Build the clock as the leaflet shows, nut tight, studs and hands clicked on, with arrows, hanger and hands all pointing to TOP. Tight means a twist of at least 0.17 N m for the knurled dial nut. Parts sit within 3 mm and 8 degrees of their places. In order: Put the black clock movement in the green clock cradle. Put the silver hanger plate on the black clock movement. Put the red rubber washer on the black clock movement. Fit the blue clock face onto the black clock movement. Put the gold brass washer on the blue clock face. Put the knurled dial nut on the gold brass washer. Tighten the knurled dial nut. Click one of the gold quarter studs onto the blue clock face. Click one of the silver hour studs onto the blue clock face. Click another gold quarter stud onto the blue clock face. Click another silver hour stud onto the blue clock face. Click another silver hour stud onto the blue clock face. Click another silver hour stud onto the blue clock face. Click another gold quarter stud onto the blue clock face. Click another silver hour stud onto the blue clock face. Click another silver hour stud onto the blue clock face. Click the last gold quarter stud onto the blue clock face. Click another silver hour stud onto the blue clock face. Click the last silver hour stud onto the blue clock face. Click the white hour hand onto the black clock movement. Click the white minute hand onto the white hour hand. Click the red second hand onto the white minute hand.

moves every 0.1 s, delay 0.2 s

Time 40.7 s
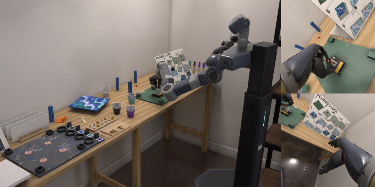C521 R650669851500600500431500572096t515488623i521606624m504606625r487607622l472604602e735656845 L532717829500600500540500408009t518470606i518437608m506456564r490458557l478459552e548686730

L500505499
L500505499
L500505499
L501505499
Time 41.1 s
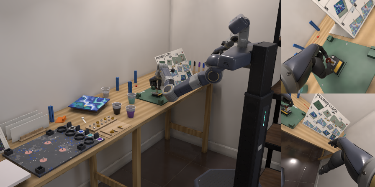C521 R650669851500600500431500572096t515488623i521606624m504606625r487607622l472604602e735656845 L532719829500600500540500408009t518470606i518437608m506456564r490458557l478459552e549688729

L501505499
L500505499
L500505499
L500500499
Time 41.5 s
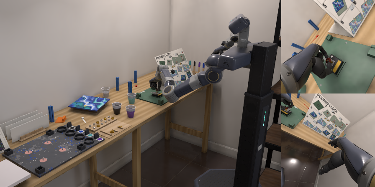C521 R650669851500600500431500572096t515488623i521606624m504606625r487607622l472604602e735656845 L532722829500600500540500408009t518470606i518437608m506456564r490458557l478459552e550689729

hold
hold
hold
hold
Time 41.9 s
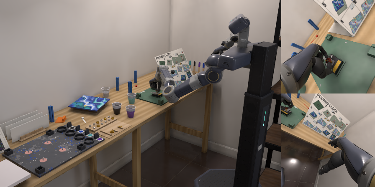C521 R650669851500600500431500572096t515488623i521606624m504606625r487607622l472604602e735656845 L532722829500600500540500408009t517470606i518437608m506456564r490458557l478459552e550689729

hold
hold
L500500500
L499502500
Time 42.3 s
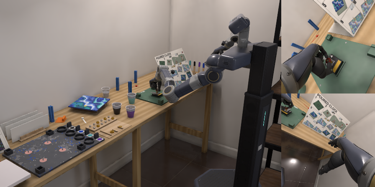C521 R650669851500600500431500572096t515488623i521606624m504606625r487607622l472604602e735656845 L532722829500600500540500408009t517470606i518437608m506456564r490458557l478459552e550689729

L499504499501499500500
L500506499
L500506499
L501506500
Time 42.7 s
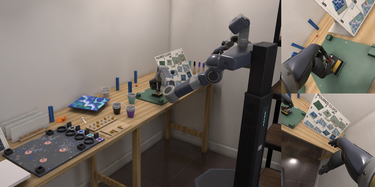C521 R650669851500600500431500572096t515488623i521606624m504606625r487607622l472604602e735656845 L531723829500600500540500409009t517470606i518437608m506456564r490458557l478459552e550690729

L501506500
L500505500
L500505499
L500506499
